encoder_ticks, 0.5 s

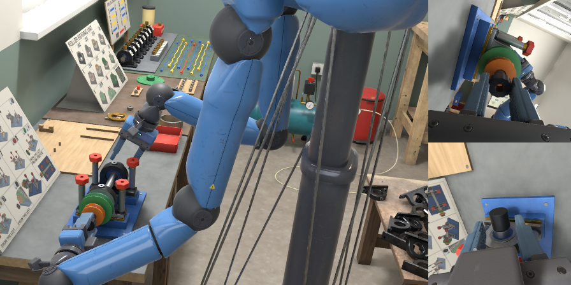R joints -15 -11 122 -2 -86 94, 441 -127 106, 42 8 -91, -89 -16 -42, 47. L joints 31 3 64 81 -109 167, 403 169 74, 18 -98 0, 19 3 98, 33. Torso joints 717. Base. Camera -112 1217 832, 20 -89 -41, -96 -25 9
1880,1924,3432,2028,1072,3119,47,2404,2078,2781,2974,806,3946,33,717,0,0,2048

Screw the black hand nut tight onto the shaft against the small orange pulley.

1885,1937,3360,2031,1131,3115,47,2404,2078,2781,2974,805,3946,0,717,0,0,2048
